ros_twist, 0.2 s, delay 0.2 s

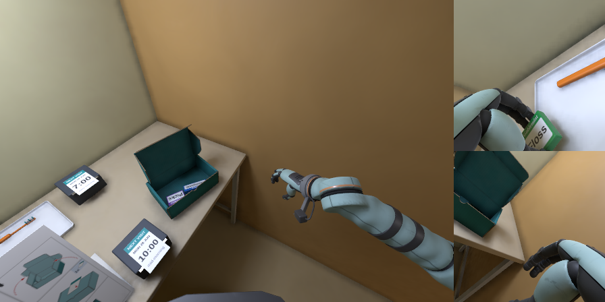R 418 -180 980, 22 9 -97, 89 38 24, 43, tips 12 11 104, 18 67 106, 3 67 106. L 220 734 857, -14 -1 -99, 5 -100 0, 39, tips 13 -10 105, 18 -62 105, 3 -61 105. Base. Head -2 40. Camera 110 -2 1441, 72 -3 -69, -3 -100 0

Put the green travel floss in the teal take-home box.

right_twist: {linear: {x: 0.001, y: 0.002, z: 0.000}, angular: {x: 0.00, y: 0.00, z: 0.00}}
right_gripper: {position: 0.043}
right_thumb: {thumb_x: 0.000, thumb_y: 0.000, thumb_z: 0.000}
right_index: {index_x: 0.000, index_y: 0.000, index_z: 0.000}
right_middle: {middle_x: 0.000, middle_y: 0.000, middle_z: 0.000}
left_twist: {linear: {x: 0.123, y: -0.121, z: 0.143}, angular: {x: -0.01, y: 0.01, z: -0.44}}
left_gripper: {position: 0.024}
left_thumb: {thumb_x: 0.000, thumb_y: 0.000, thumb_z: 0.000}
left_index: {index_x: 0.000, index_y: 0.000, index_z: 0.000}
left_middle: {middle_x: 0.000, middle_y: 0.000, middle_z: 0.000}
cmd_vel: {linear: {x: 0.000, y: 0.000}, angular: {z: 0.00}}
head: {pan: 0.00, tilt: 0.00}
